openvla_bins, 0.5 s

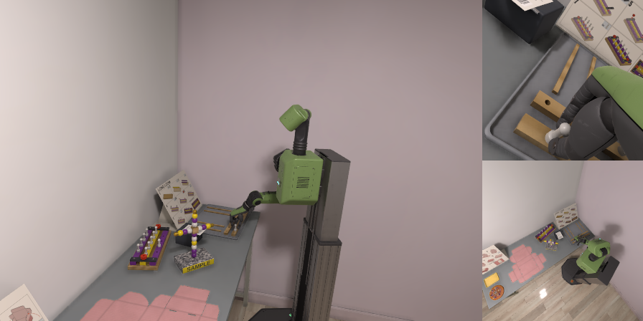R -33 397 1758, -6 96 26, -97 -12 21, 5, tips 15 32 125, 16 60 126, 6 43 74, -10 40 66. Base. Camera 895, 6 -96 -26

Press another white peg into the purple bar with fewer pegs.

128 130 129 128 127 128 1 128 134 126 129 122 127 128 128 128 128 128 128 128 128 128
